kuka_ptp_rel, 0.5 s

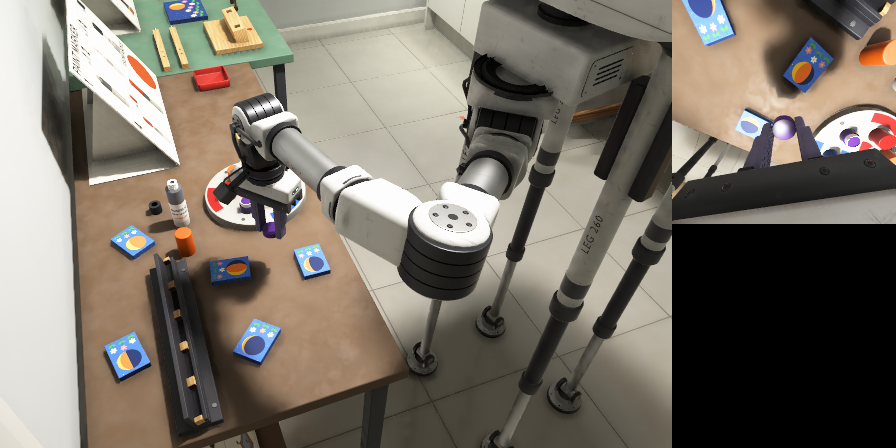R joints -38 100 87 126 80 87 62, 589 -167 848, 0 0 -100, 50 -87 0, 30. Torso joints 540. Base. Camera 870 481 1534, -39 -60 -70, -84 54 1

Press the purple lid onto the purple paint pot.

PTP_REL {A1 19.32, A2 -0.26, A3 2.57, A4 -10.25, A5 0.93, A6 -0.45, A7 -8.86}
GRIP(19.7)
